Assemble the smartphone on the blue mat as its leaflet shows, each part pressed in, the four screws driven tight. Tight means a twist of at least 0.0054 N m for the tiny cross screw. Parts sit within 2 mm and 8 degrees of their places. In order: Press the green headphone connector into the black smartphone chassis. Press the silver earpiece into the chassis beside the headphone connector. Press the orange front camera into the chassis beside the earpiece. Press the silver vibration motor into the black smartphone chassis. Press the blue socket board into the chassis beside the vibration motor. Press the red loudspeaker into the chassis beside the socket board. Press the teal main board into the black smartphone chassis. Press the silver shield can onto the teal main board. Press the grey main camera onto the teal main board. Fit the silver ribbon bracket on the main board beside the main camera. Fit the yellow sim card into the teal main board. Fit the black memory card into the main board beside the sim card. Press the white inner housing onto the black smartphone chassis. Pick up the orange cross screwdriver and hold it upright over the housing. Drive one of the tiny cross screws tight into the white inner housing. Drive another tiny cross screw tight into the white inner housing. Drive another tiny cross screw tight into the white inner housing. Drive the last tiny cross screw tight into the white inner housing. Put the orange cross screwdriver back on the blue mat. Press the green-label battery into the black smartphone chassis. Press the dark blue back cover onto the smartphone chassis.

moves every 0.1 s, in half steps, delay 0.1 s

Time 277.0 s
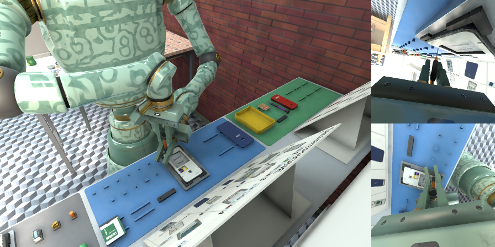C540 R480612365501600501407501538017e414550333 L474627355465546418592500460016e521594467

hold
hold
R501490502 L505500516
R501482504 L512500531
R500486506 L512498531
R499494504 L509498519
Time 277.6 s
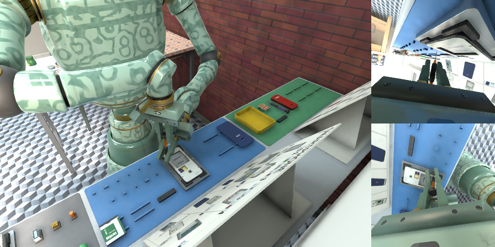C540 R480611365501600501407501538017e414549333 L476627359465546419592500460016e523594470

L505500510
R500498500 L501500504
hold
hold
hold
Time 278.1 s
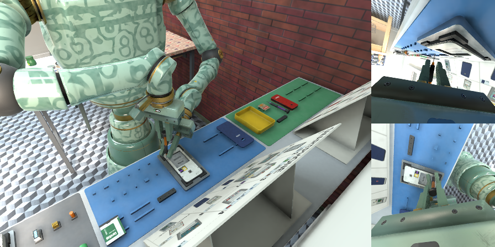C540 R480610366501600501407501538017e414549333 L477627362465546418592500460016e524593473

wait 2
R500500500502500499500
R500500500503498497500
hold
R498500499501500498500
hold
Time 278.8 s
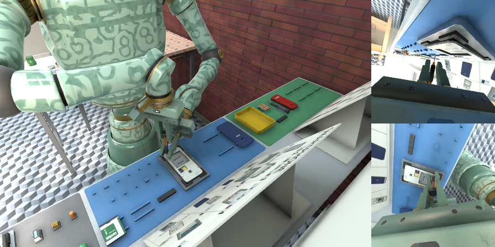C540 R480610366502600502407502537017e413549333 L477627362465546418592500460016e524593473

hold
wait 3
R499502502 L499500502
R499506502
R500506500 L499498502
R500504500
